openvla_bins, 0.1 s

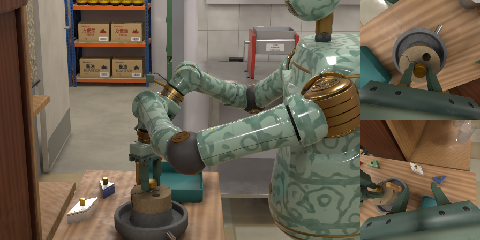R -108 33 1710, -63 78 -7, -42 -26 87, 55. L -78 169 1551, 0 96 27, -67 20 -72, 32. Base. Camera 740, 0 -96 -28

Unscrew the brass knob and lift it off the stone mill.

128 128 128 128 128 128 128 128 127 127 128 128 128 50 128 128 128
